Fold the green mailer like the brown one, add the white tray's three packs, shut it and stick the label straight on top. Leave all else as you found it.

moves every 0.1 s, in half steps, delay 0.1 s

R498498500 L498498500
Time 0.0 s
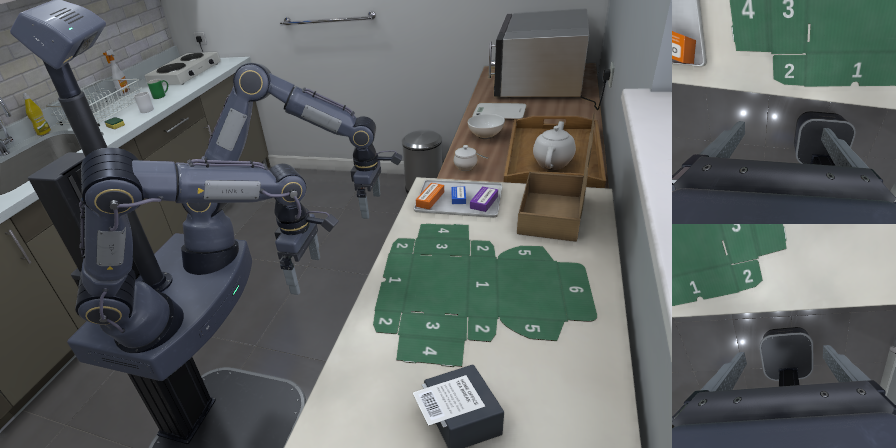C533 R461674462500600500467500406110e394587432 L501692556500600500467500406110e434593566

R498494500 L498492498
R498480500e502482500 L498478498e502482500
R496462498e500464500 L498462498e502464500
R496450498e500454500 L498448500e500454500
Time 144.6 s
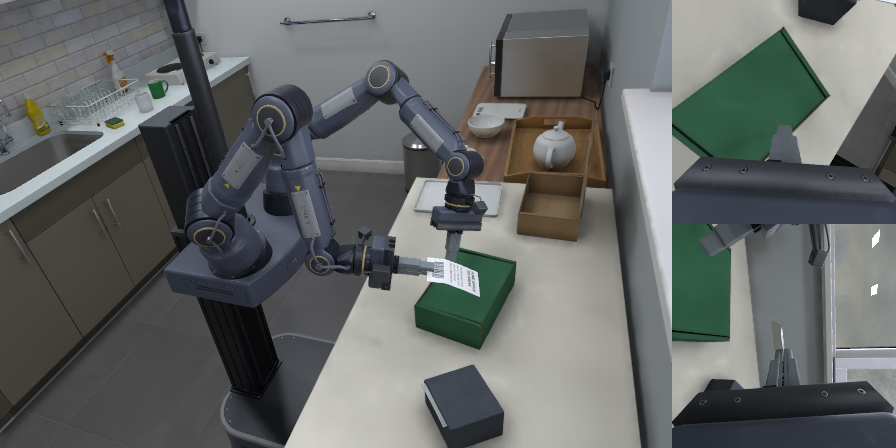C533 R530668449597516484515401496000e465582471 L545694486479592468405472483000e520605564

hold
R498500498
hold
hold
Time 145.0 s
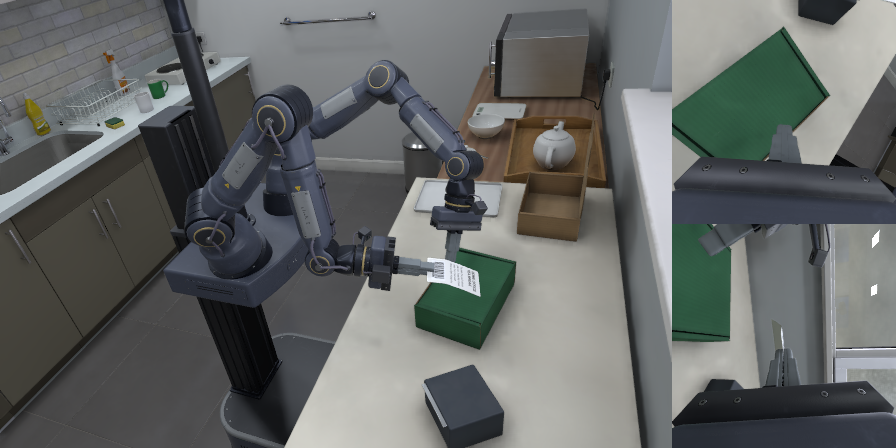C533 R530668449597516484515401496000e465582471 L545694486479592468405472483000e520605564

hold
B500496500
B501486500
B502471501
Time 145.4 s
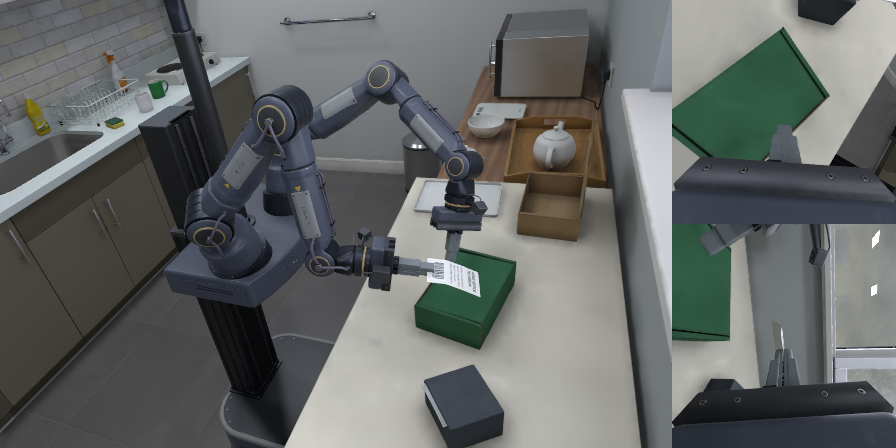C533 R530668448597516484515401496000e465582470 L545694486479592468405472483000e519605564

B503457501
B503446501
B503442501
B503443501
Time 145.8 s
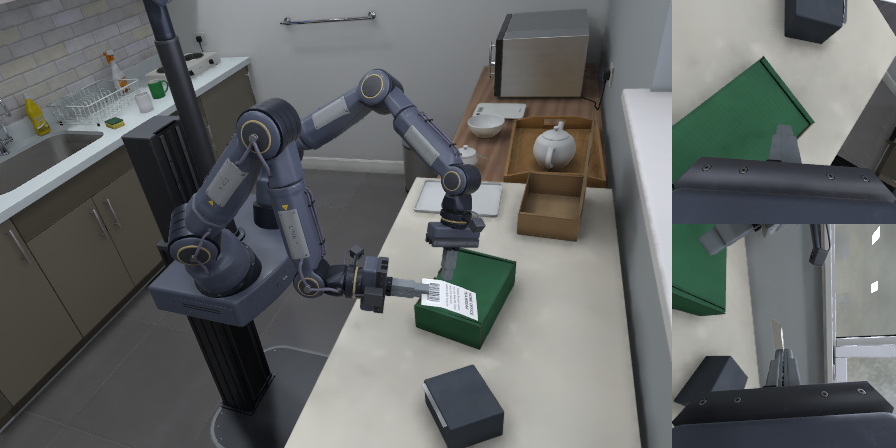C533 R524668429597516484515401496000e460582454 L539694467479592468406472482000e514605548

B503446501
B503455501
B502468501
B501484500
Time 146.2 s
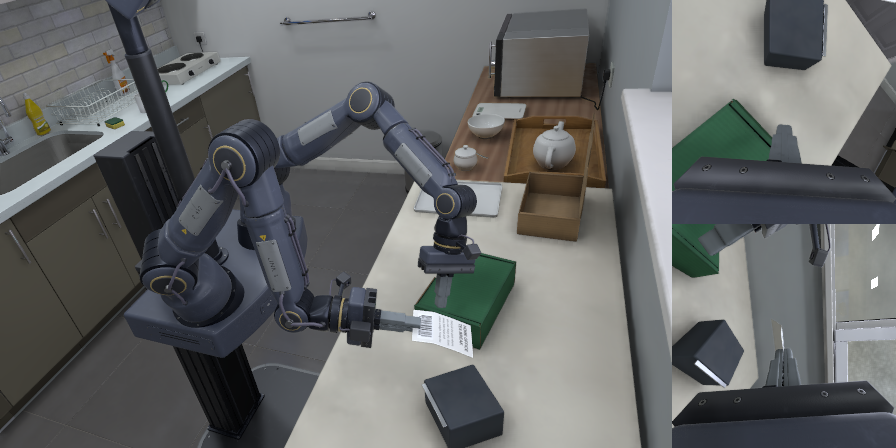C533 R518668409598516484515401496000e453582433 L532694447479593468406473482000e507605527

hold
hold
hold
hold
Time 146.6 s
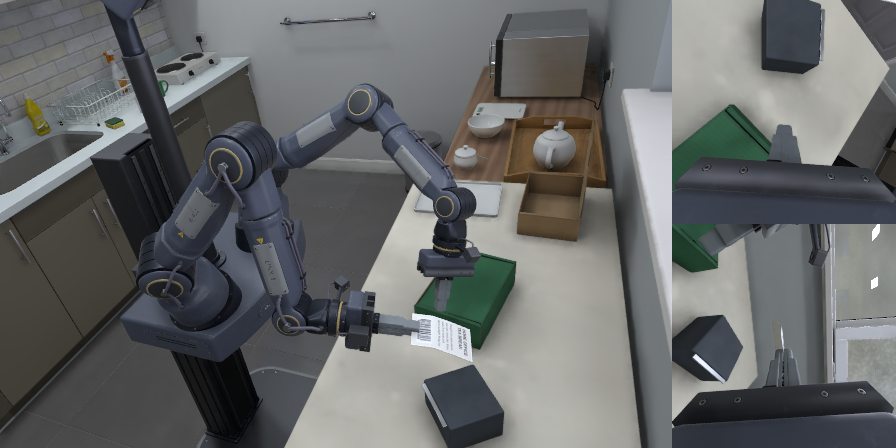C533 R517668408598516484515401496000e452582430 L532694446479592468406472482000e506605524

hold
hold
hold
R514508538500506500500 L518490518504486504500
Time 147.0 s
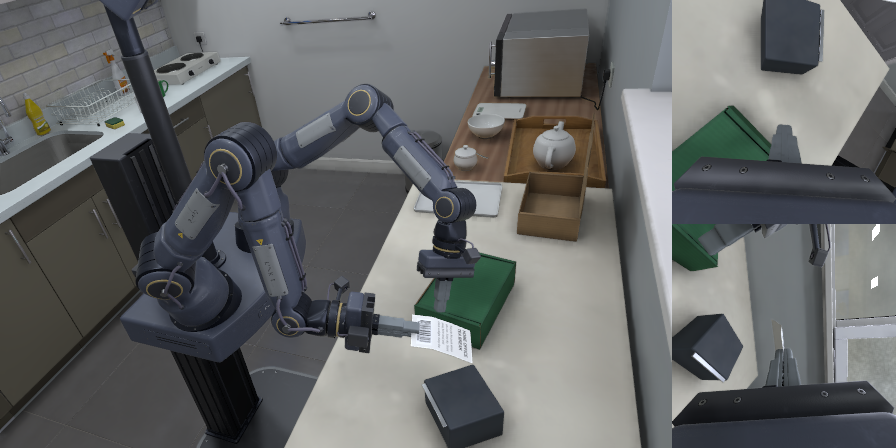C533 R517668408597516484515401496000e452582430 L532694445479592468406472482000e506605523

R528520574500512502500 L538482534508474506500
R534524594500514502500 L548478544508468508500
R534524592500514502500 L546478542508468508500
R534524590500514502500 L546478540510468508500
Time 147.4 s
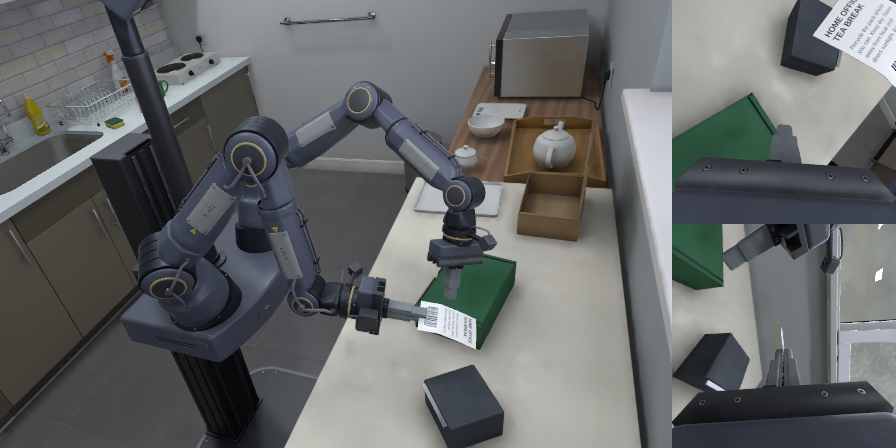C533 R523672422596517477516401495000e456584440 L540691452480593469412469464000e506604525

R534524588500516502500 L544478540510468508500
R532524588500516502500 L544478540510468508500
R532524590500514502500 L546476542510468508500
R532524590500514500500e510534564 L546478540510468508500
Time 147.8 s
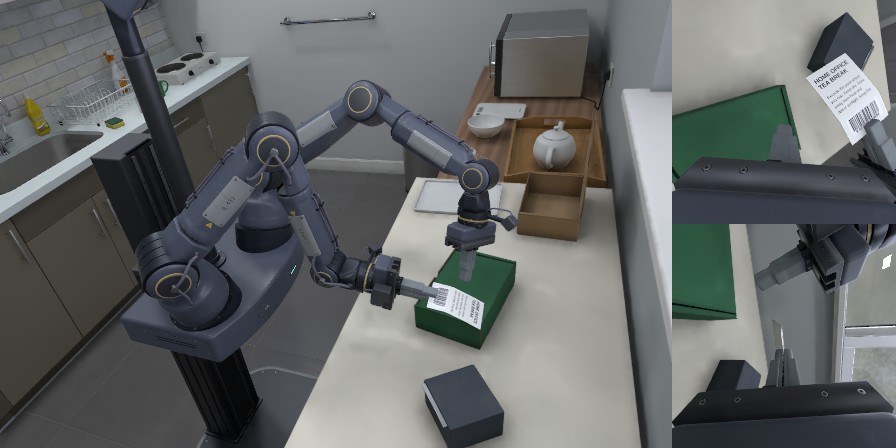C533 R531678441592518466517402493000e460590458 L550686460482594471425468442000e506603527

R534524588502514500500 L546478540510468508500
R534524586502516502500 L544478538510468508500
R532522588500514502500 L540480538508470506500
R530522586500514502500 L524488524506482504500
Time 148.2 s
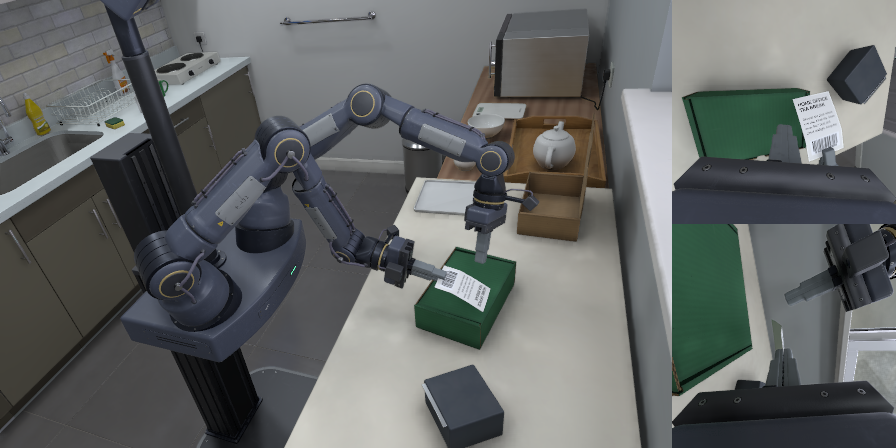C533 R538683460588519457517402491000e461598472 L560682469483595474443468424000e507605527

R532524588500514502500
R534524588502514502500
R530520578500512502500
R516512550500508500500
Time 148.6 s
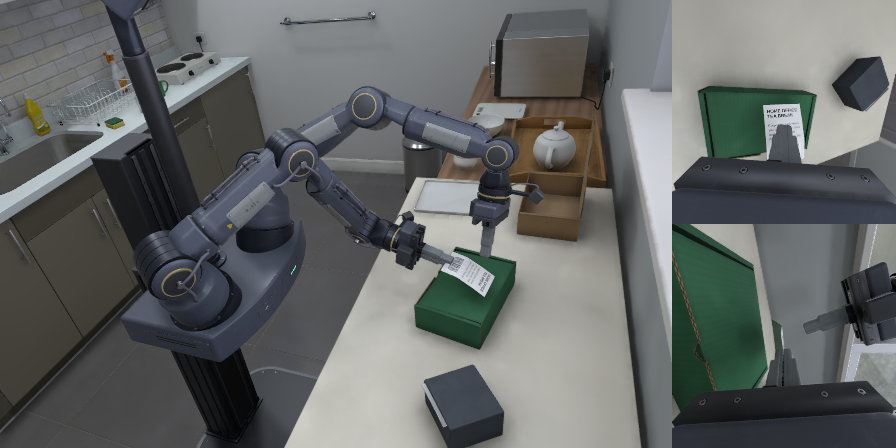C533 R546688479583521448517402489000e463609483 L562681471483595474448469421000e507606527

R504504516
R498498500
hold
hold
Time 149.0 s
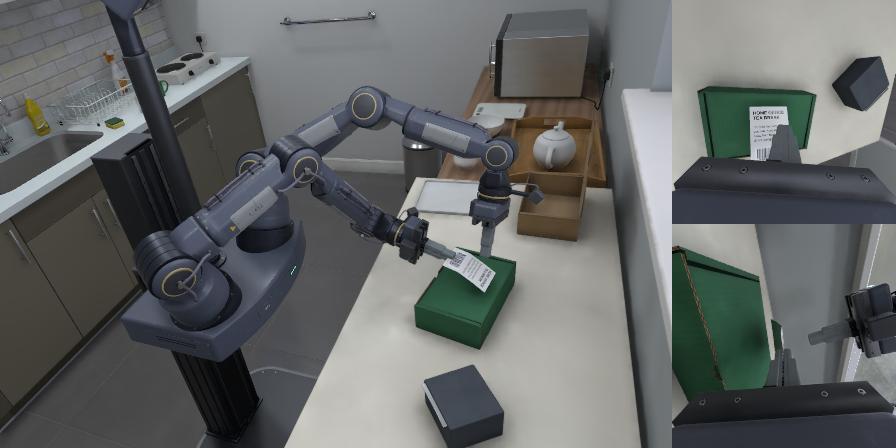C533 R547690484581520446517402489000e463614486 L562681471483595474447469421000e507606526

hold
hold
hold
R498496498 L496498496
hold
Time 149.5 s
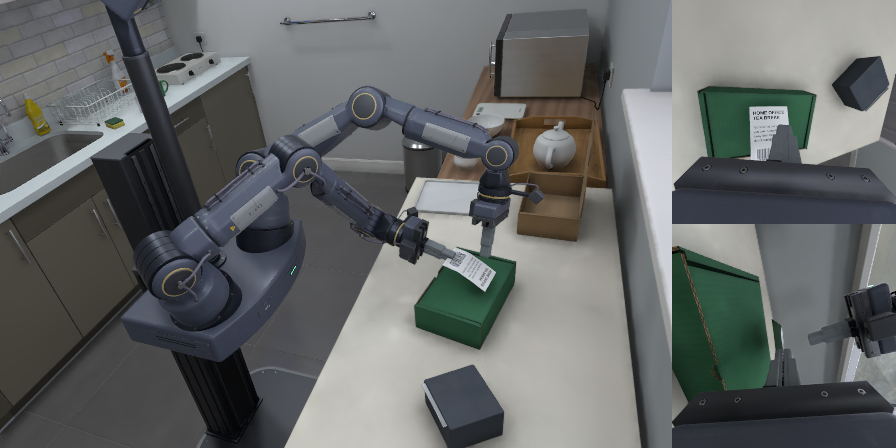C533 R547690484582520446517402489000e463614486 L562681471483595474447469421000e507606527

hold
R498498498
hold
R498500498 L496502498
R500510498 L496520498
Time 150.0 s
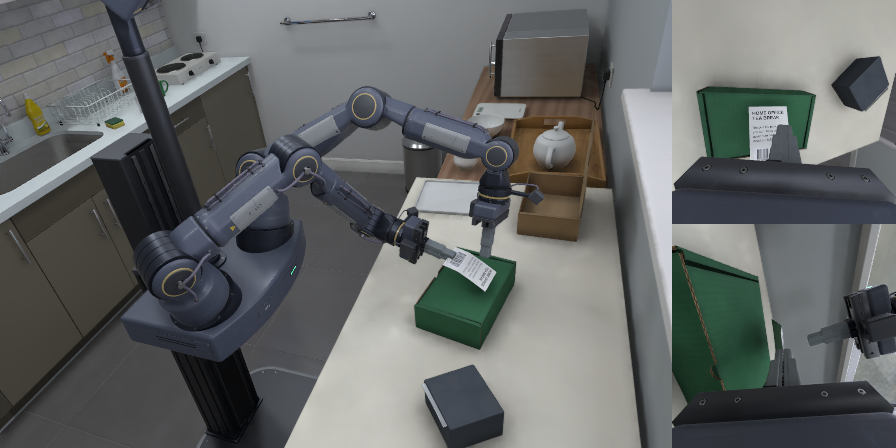C533 R547689483582520446517402489000e463614486 L562681471483595474447469421000e507606526

R500522498 L498540500
R500528498 L498550500
R496528500 L498552500
R492528502 L498550500
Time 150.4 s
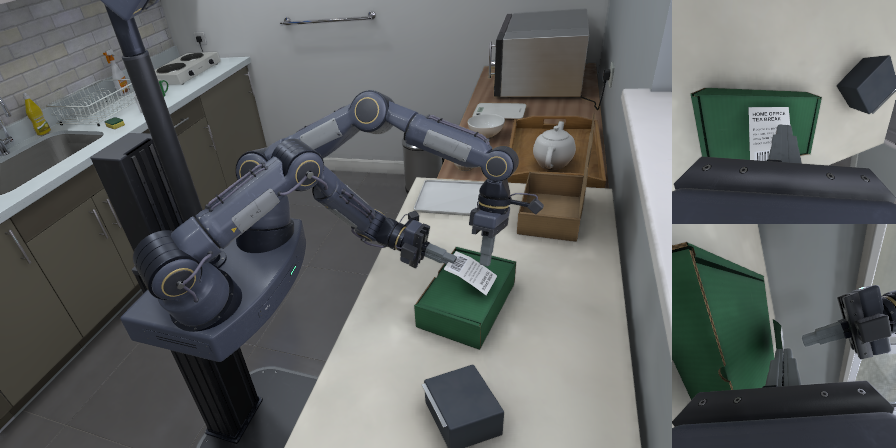C533 R548693483582521446517402489000e464618487 L562688471483595474447469421000e509609526

R488532504 L498552500500498500500
R488530506 L498550500
R490528504 L498550500
R494516502 L498540500
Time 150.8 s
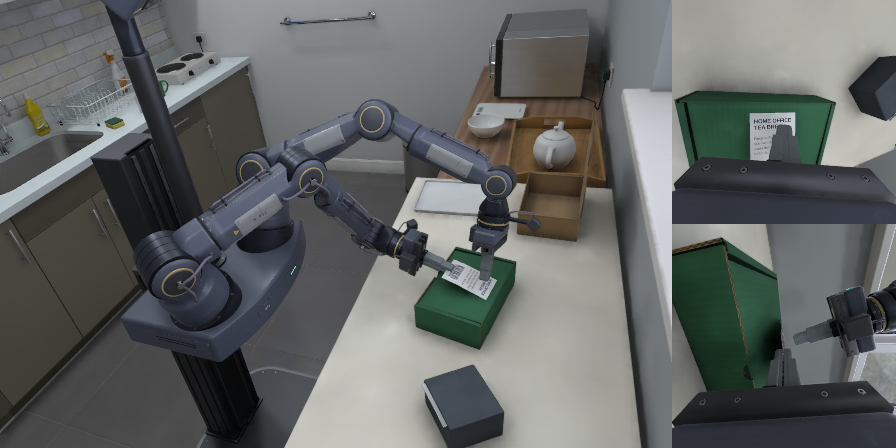C533 R546700484582520446517402489000e465623488 L562700471483595474448469420000e511615525

L498532498
L498516498
L498506500
hold
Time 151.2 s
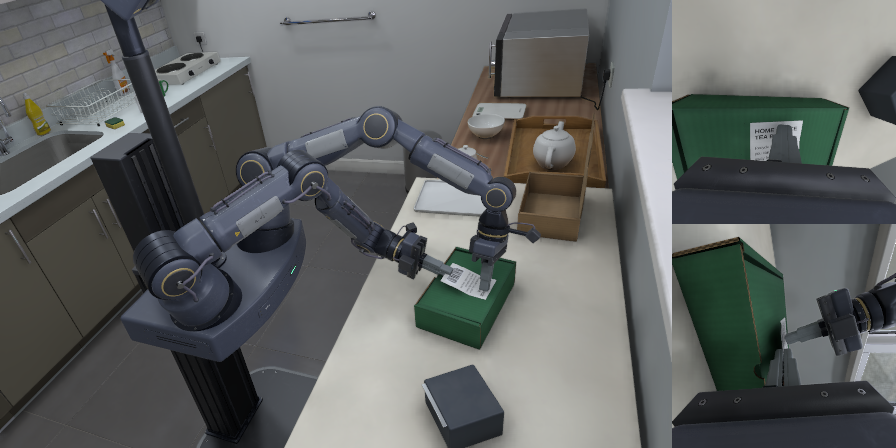C533 R546702485582520446517402489000e465625489 L562706471483595474448469420000e512618525

hold
R496498500500500500512
hold
hold
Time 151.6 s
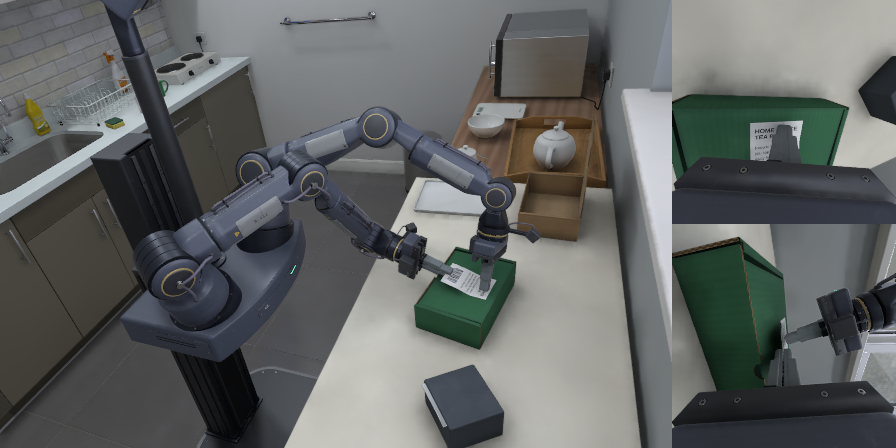C533 R546703485582520446517402489000e465625489 L562706471483595474448469420000e512619525

hold
hold
R498498498
hold
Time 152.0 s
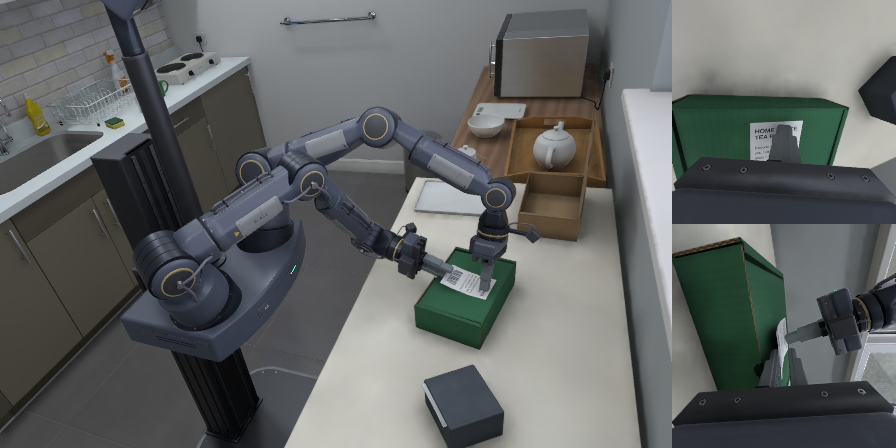C533 R546703485582520446517402489012e465625489 L562706471483595474448469420000e512619525

hold
R490496504
R474492516
R460488514
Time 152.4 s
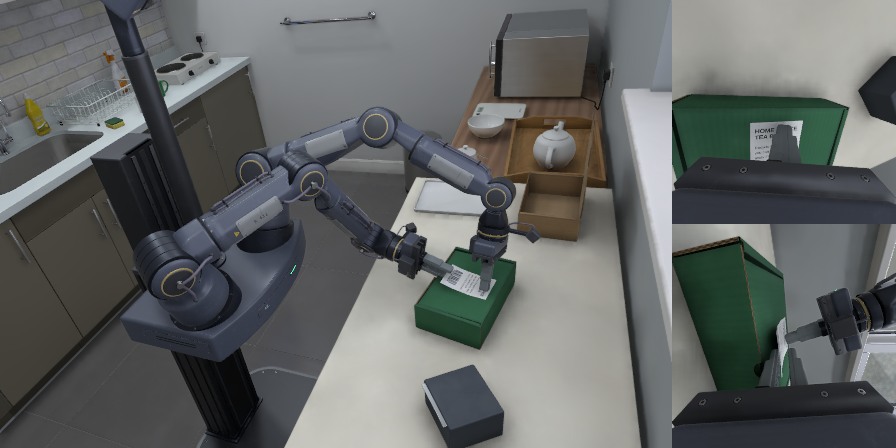C533 R545702485582520446517402489012e465625489 L562706471483595474448469420000e512619525

R454488498
R452488468 L496500500
R448486442 L492490502
R446484424 L478484512
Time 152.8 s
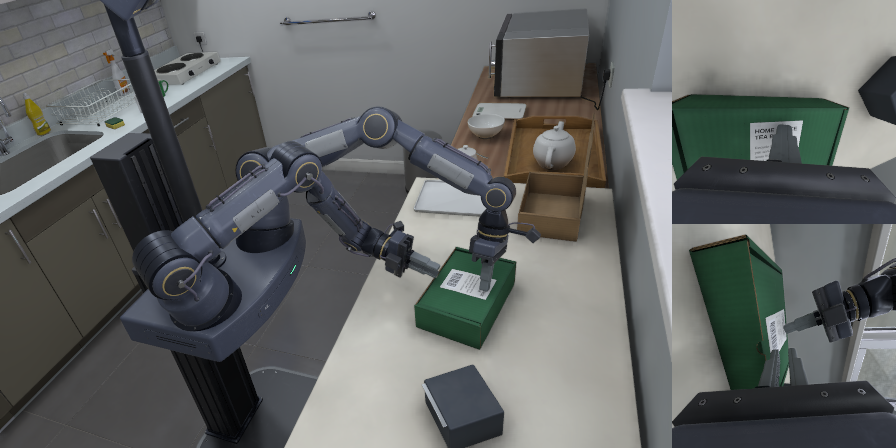C533 R536700484582521446517402489012e462619490 L562706471483595474448469420000e512619525

R442484418 L460488524
R454486436 L460500526
R478494468 L478514512
L492518502
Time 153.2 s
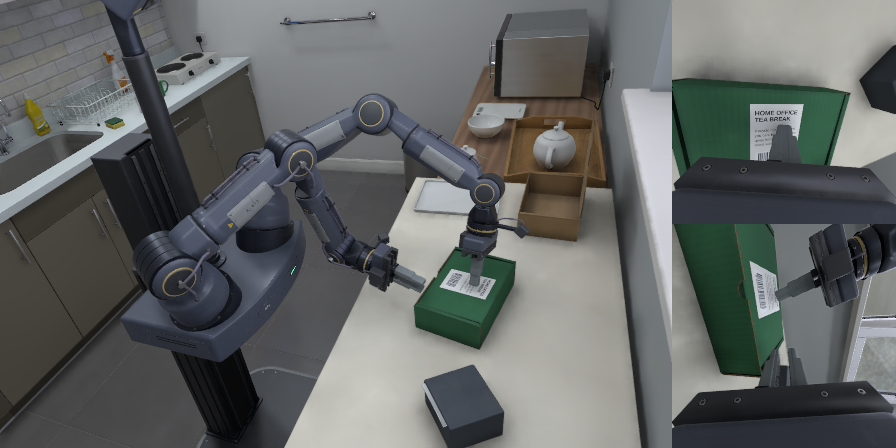C533 R526697469582521446517402489012e461610486 L556705475483595474448469420000e510611530

hold
L496500500500500500500
L496490500
L484486508
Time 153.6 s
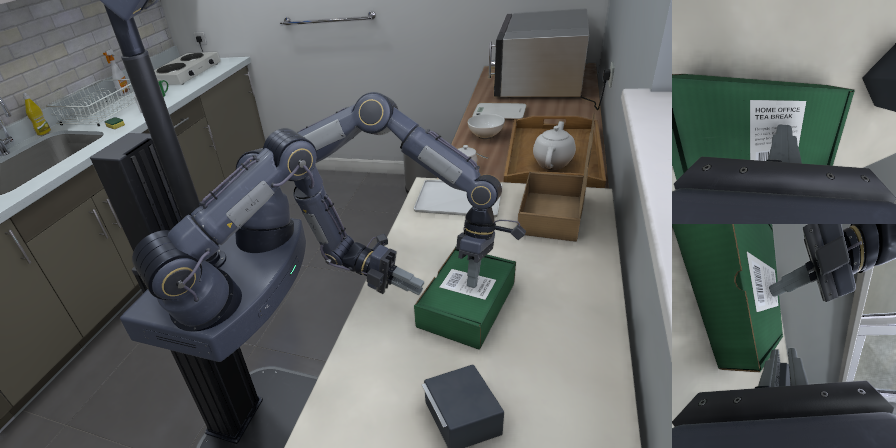C533 R526697468582521446517402489012e462610486 L556706475483595474448469420000e510612530

L464488520
L460500524
L478514514
L494518502
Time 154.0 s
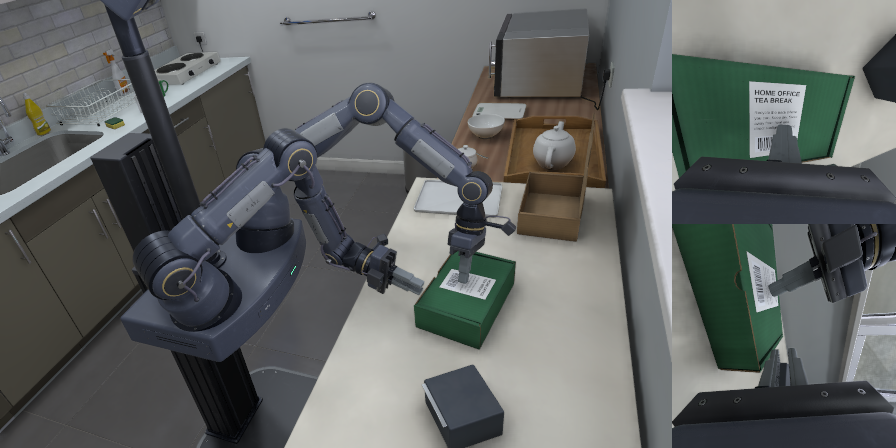C533 R526697468582520446517402489012e462610486 L551705479483595474448469420000e508606534

hold
L496500500
L494490500
L482486508
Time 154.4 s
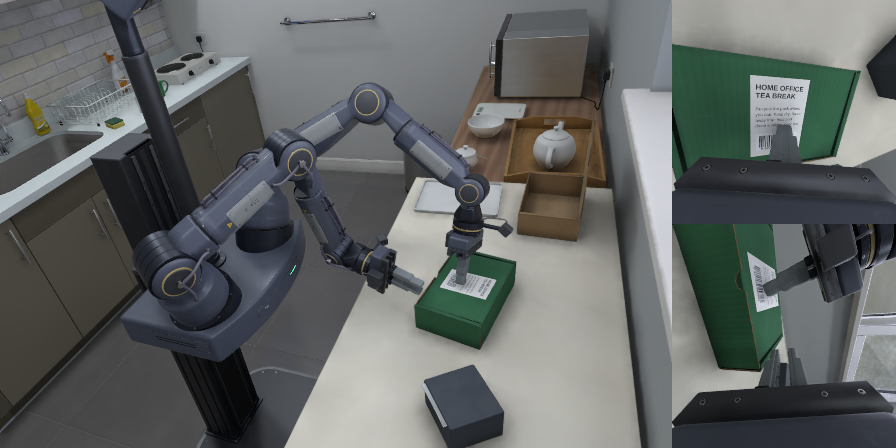C533 R526697468582521446517402489012e462610486 L550706479483595474448469420000e508607534

L464488520
L460500524
L476514514
L494518502
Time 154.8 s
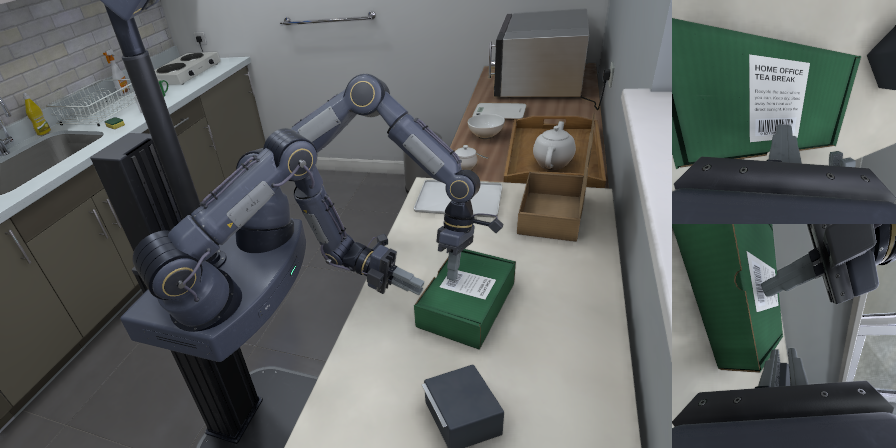C533 R526697468582520446517402489012e462610486 L544705483483595474448469420000e506602538

hold
hold
hold
hold
R488486484500500500538 L498478498500500500540
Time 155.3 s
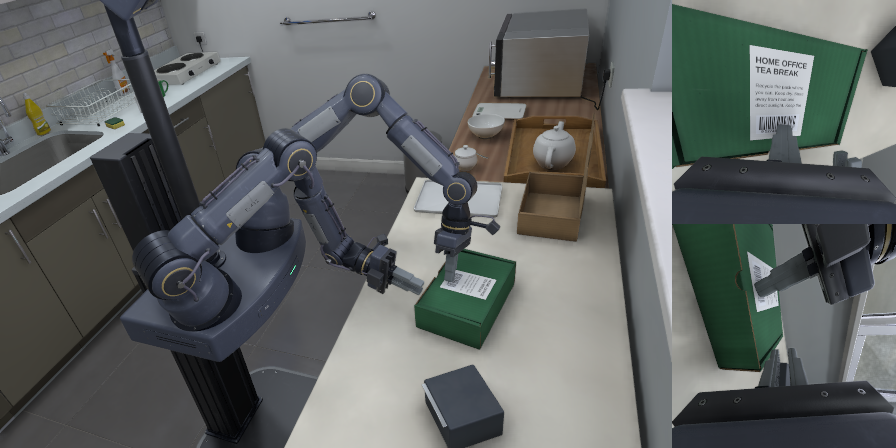C533 R526697468582521446517402489012e462610486 L544707483483595474448469420000e506603538

R478474470 L502452496500500500540
R474466464 L516428486500500500540
R474468464 L532418476500500500540
R476470466 L542416468500500500530
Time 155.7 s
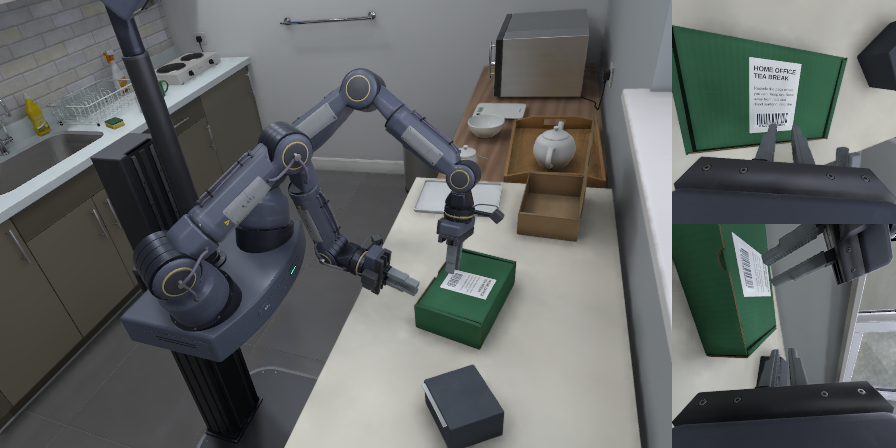C533 R522692462582521446517402489017e460605483 L547696481483595474448469420028e504599538

R476470466 L546416466
R474468464 L546418466
R476470466 L544420470
R484482480 L524450480
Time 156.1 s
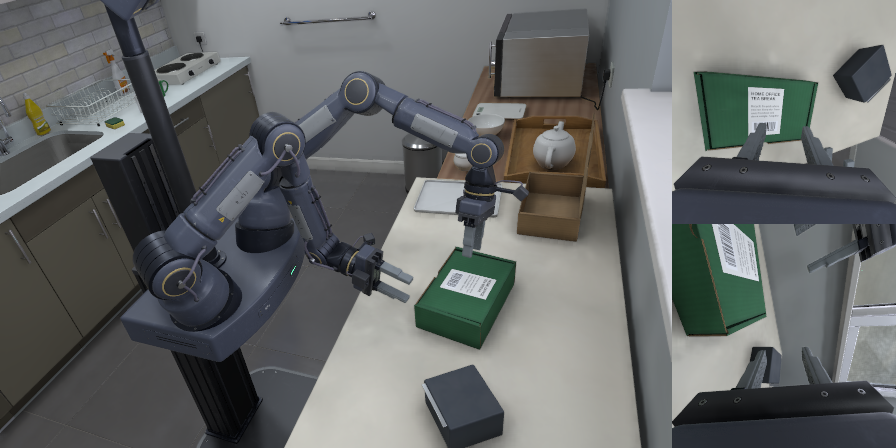C533 R517686455582521446518402489050e458598480 L557679475483595474448469420051e504599532

R492494492 L508482492
hold
hold
L496498500
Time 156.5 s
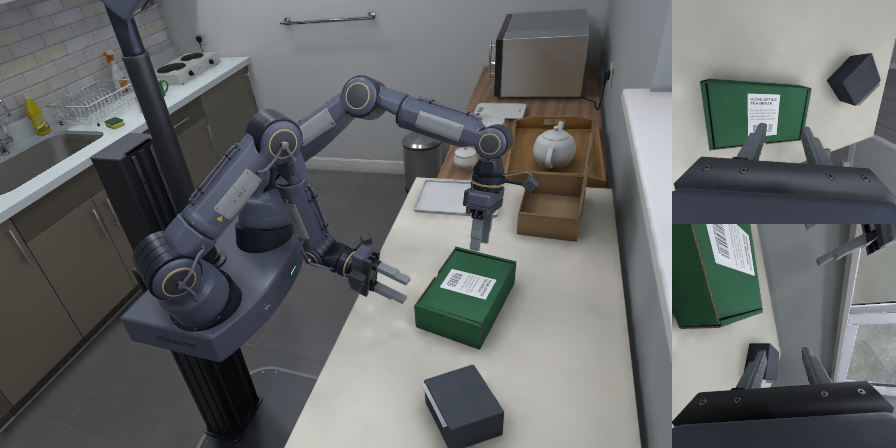C533 R516685453582521446517402489050e457596478 L559675473483595474448469420051e505601529

hold
hold
hold
hold
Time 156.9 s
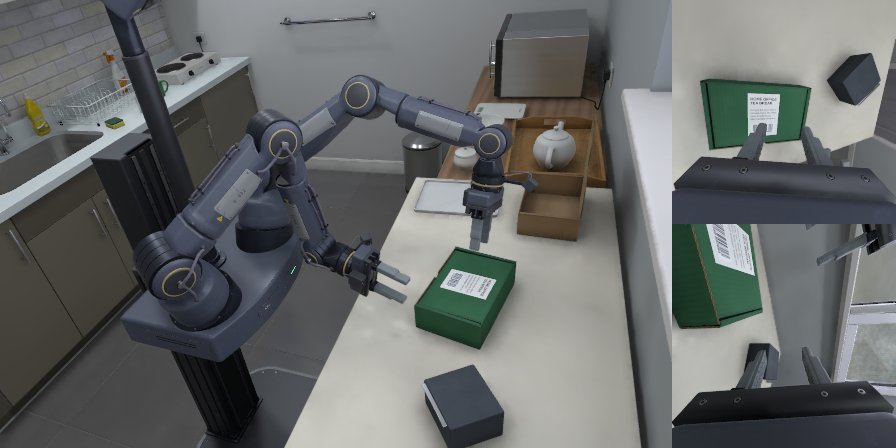C533 R516685453582521446517402489050e457596478 L559675473483595474448469420051e504600529

hold
hold
hold
hold
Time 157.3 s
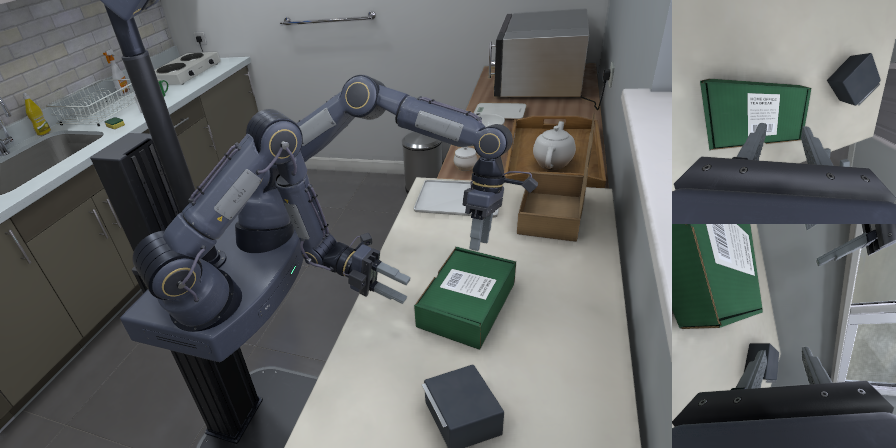C533 R516685453582521446517402489050e457596478 L559675473483595474448469420051e504600529

hold
hold
hold
hold
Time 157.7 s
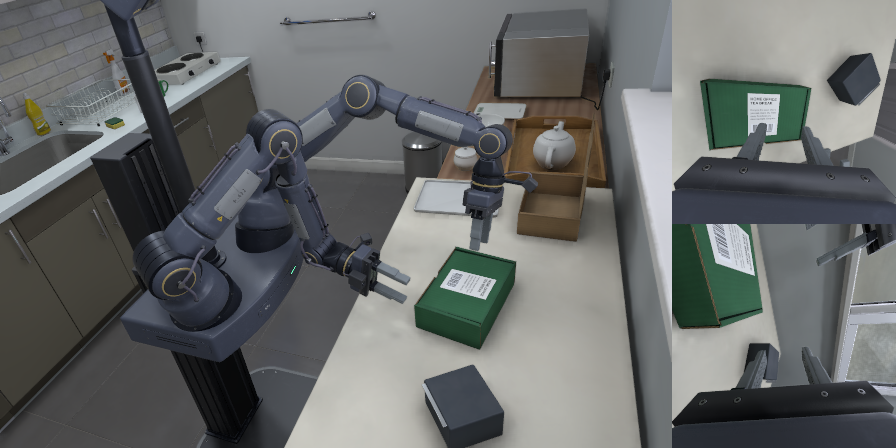C533 R516685453582521446517402489050e457596478 L559675473483595474448469420051e504600529

done
